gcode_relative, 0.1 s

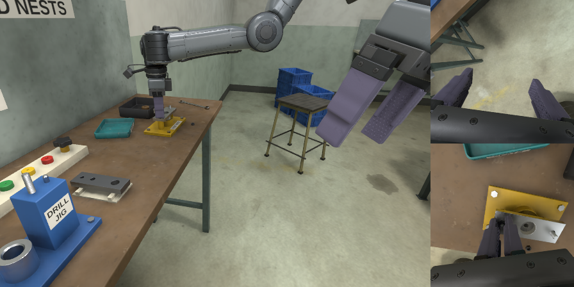R 452 -502 70, 0 0 -100, -36 -93 0, 12. L 426 129 250, 21 -22 -95, -98 -2 -21, 94. Camera 703 264 364, -47 -76 -46, -86 52 2

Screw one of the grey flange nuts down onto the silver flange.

T1 G91 G1 X0.6 Y0.5 Z-0.1 A-0.3 B0.2 C-10.0 S29.1
